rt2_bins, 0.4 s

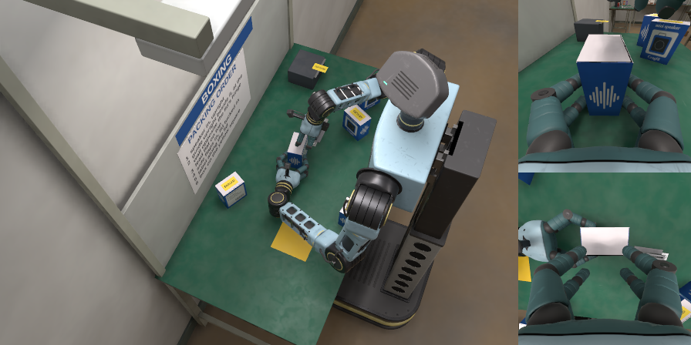R 377 -81 155, 24 4 -97, 13 -99 -1, 47, tips 19 -32 131, 19 32 132, -19 31 131, -19 -31 131. L 399 -41 54, 13 -96 -26, -99 -13 0, 48, tips 19 32 131, 19 -32 131, -19 -32 131, -19 32 131. Base. Camera 11 802 1690, 26 -40 -88, -90 -42 -8

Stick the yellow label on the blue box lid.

0 144 97 125 155 110 118 185 128 135 128 128 121 128 128 121 128 128 134 128 128 129 128 128 128 128 179 128 128 128 128 128 128 128 128 128 128 128 128 128 128 128
